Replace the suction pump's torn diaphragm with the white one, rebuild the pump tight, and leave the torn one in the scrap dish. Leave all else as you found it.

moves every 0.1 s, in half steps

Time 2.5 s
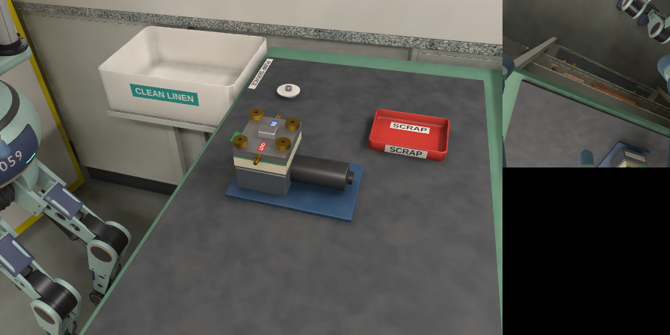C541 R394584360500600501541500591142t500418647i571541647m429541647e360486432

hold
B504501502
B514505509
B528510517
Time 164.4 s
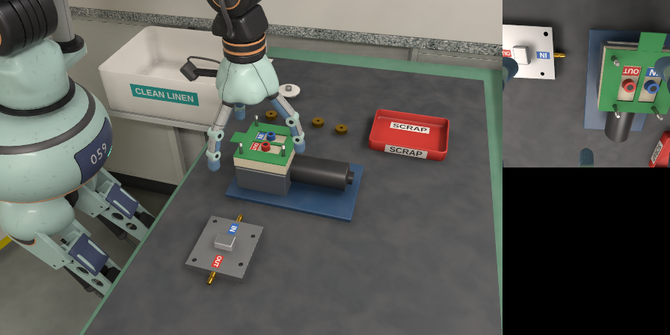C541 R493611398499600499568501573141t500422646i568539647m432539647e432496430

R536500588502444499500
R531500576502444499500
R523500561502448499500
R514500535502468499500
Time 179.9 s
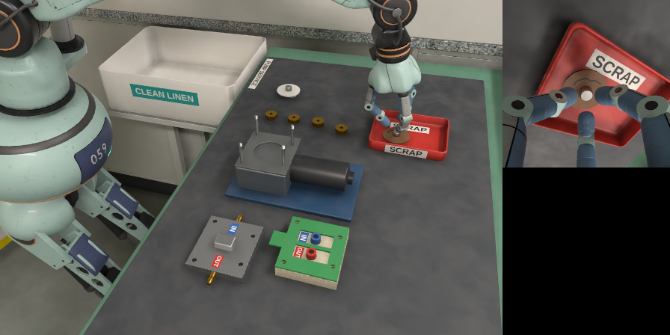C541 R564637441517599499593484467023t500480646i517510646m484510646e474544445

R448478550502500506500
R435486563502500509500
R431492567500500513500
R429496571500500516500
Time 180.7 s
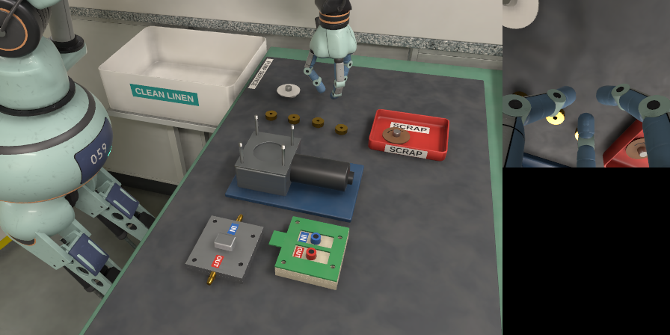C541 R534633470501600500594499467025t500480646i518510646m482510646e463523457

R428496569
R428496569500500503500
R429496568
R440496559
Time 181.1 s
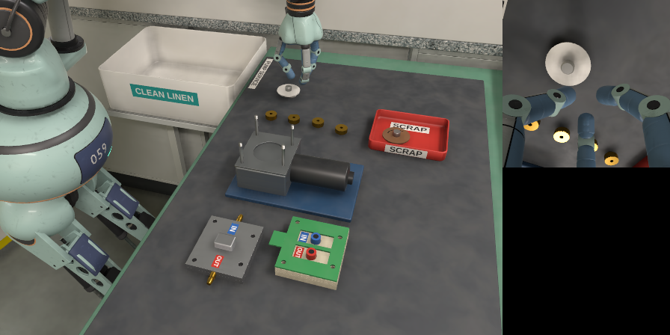C541 R518632485500600500594500467025t500480646i518510646m482510646e456514464

R452496546
R474498525
hold
R500500500
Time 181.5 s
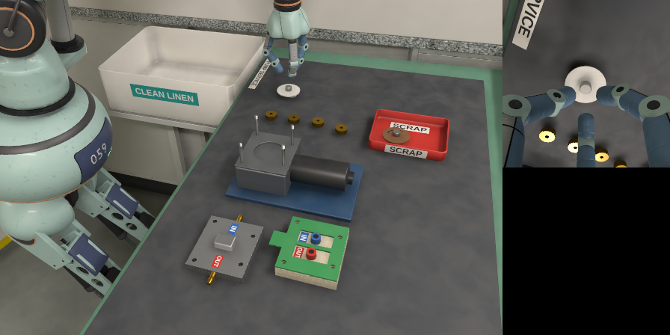C541 R513632489500600500594500467025t500480646i518510646m482510646e452511466

hold
R500504500
R499526496
R501546492
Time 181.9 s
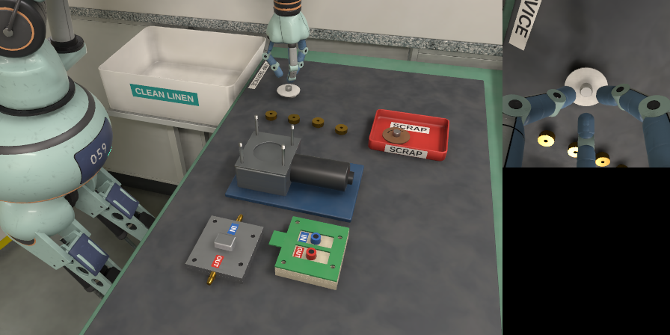C541 R513636489500600500594500467025t500480646i518510646m482510646e454512466

R500546494
R500536497
R499518498
R500506500
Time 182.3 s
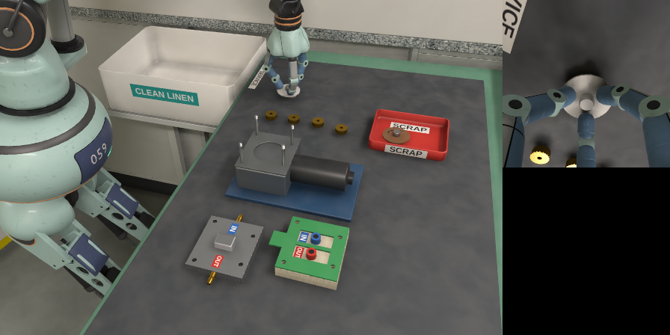C541 R513642488500600500594500467025t500480646i518510646m482510646e457516467

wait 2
Rt500504500i496498500m504498500
hold
Rt500504500
Rt500504500i496498500m504498500
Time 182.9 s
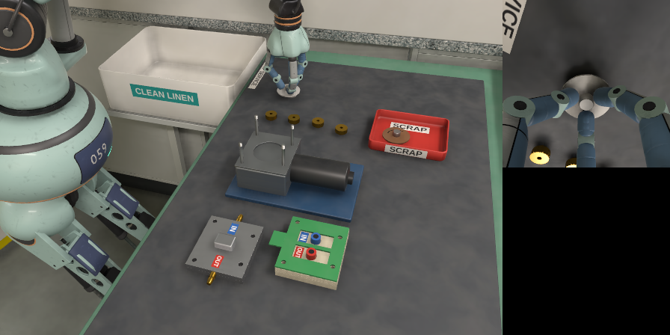C541 R513642488500600500594500467017t500483646i514508646m485508646e457516467

Rt500504500i496498500m504498500
Rt500504500
Rt500501500i499499500m501499500
Rt500503498i495497497m505497497
Rt500507496i491495494m509495494
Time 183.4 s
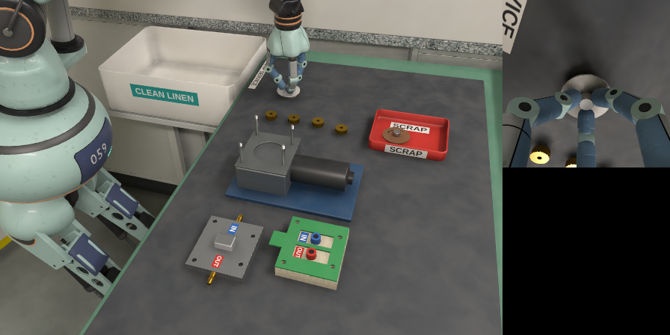C541 R513642488500600500594500467013t500486647i513507647m487507647e457516467

Rt500508496i489494494m511494494
R499498498
R499480493m509495495
R497460481
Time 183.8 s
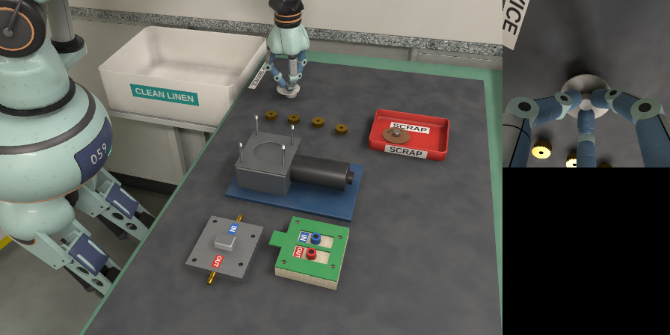C541 R513640487500600500594500467011t500486646i512507646m489507646e456515466

R491448452
R485444424
R482444408
R482444405
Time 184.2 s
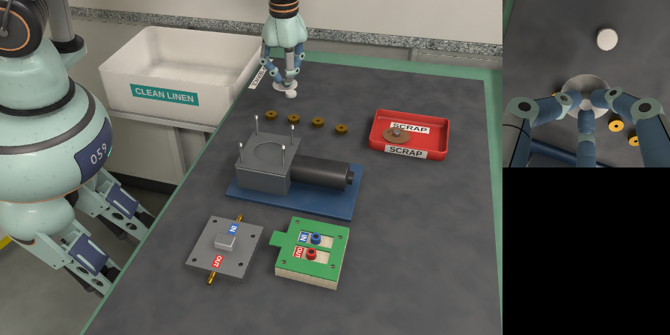C541 R510628473500600500594500467011t500486646i512507646m488507646e448506458

R482444408
R482444405
R482446405
R482448402
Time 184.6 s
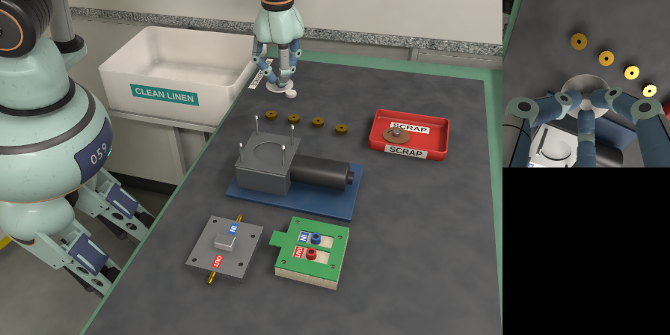C541 R506616452500600501594500467011t500486646i512507646m489507646e439498449

R480462399
R480478393
R480490391
R480498393
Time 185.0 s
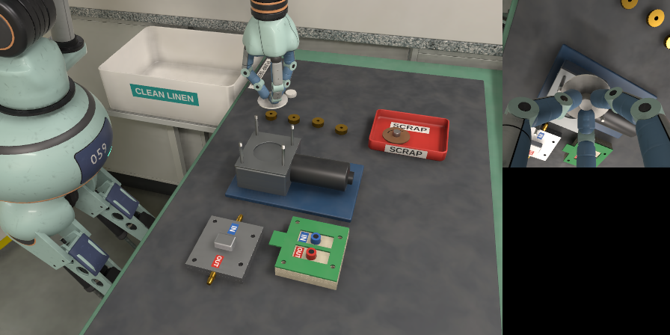C541 R501610426500600501594500467011t500486646i512507646m489507646e434495441

R482504408
R486508428
R493506458t500508496i491494495m509494495
R498502486
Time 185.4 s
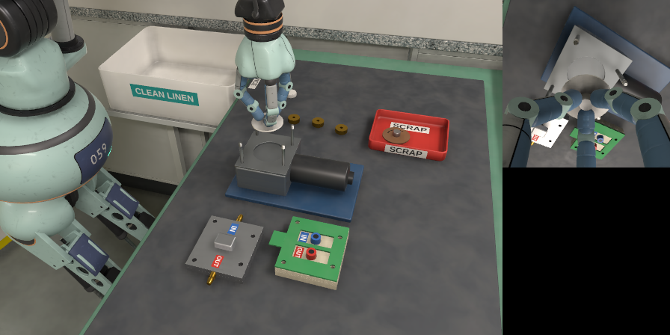C541 R499611413500600501594500467011t500486646i512507646m488507646e434496436

hold
hold
hold
R500528500
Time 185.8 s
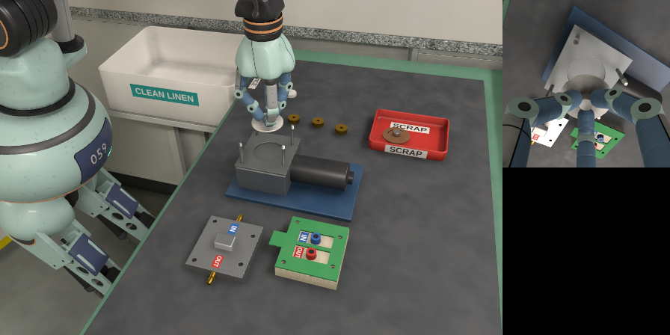C541 R499612413500600500594500467011t500486646i512507646m488506646e434496436

R500554500
R500566500
R501562502
R500550500
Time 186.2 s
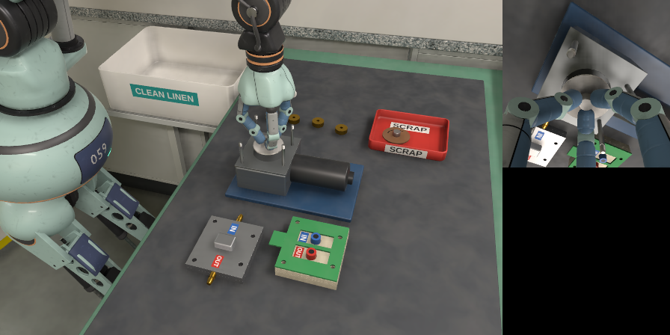C541 R499626413500600500594501467011t500486646i512507646m488506646e440501434

R500532500
R498514501
hold
R500500500
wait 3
Rt500504499i495497498m504497498
Rt500499500i499500500m501500500
Rt500498500i502501500m498501500
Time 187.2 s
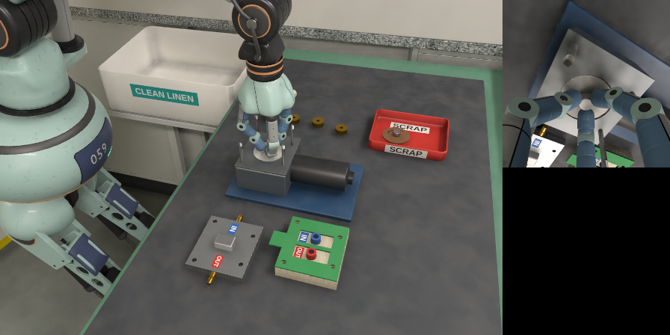C541 R499628413500600500594500467012t500486646i512507646m488507646e442503433

R500498500t500496500i504502500m496502500
R500480500t500490500i510506500m490505500
R500456500t500478500i520511500m480512500
R500434497500494500500t500469500i527516500m473516500
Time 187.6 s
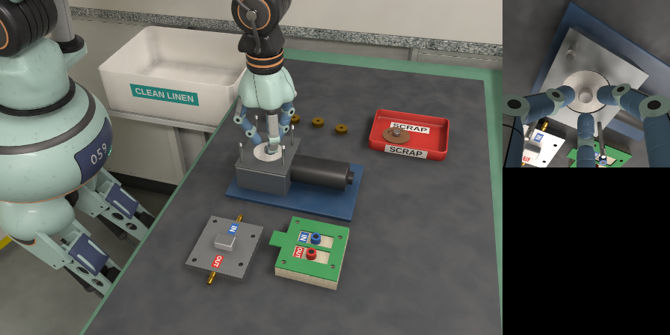C541 R499624413500600500594500467033t500475647i521512647m479512646e440501434

R502424490500488500500t500464500i532519500m468519500
R509444474500476500500t500466500i531518500m469518500
R516470454500466500500
R520490441498460501500
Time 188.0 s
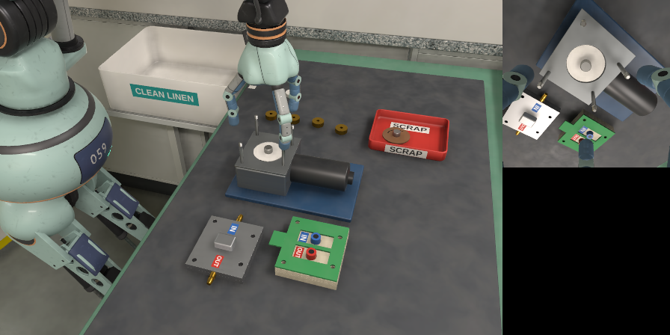C541 R501612408500600500599500483116t500433647i557533647m443533647e436498433

R522498439498460501500
R520500441500460500500
R520500441499460498500
R519500439499460498500
